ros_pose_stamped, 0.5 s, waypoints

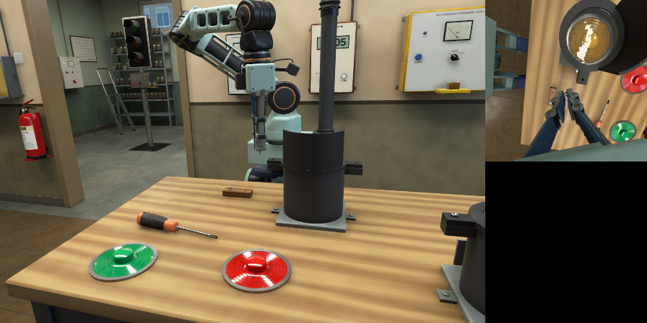R 372 26 166, -1 0 -100, 87 49 -1, 7. Camera 1094 252 341, -90 -34 -28, -34 94 -4
pose: {position: {x: 0.3720, y: 0.0256, z: 0.1664}, orientation: {x: -0.504, y: -0.864, z: 0.002, w: 0.007}}
gripper: {position: 0.0073}

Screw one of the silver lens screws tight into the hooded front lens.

pose: {position: {x: 0.3899, y: 0.0507, z: 0.1800}, orientation: {x: -0.159, y: -0.987, z: -0.003, w: 0.007}}
gripper: {position: 0.0000}
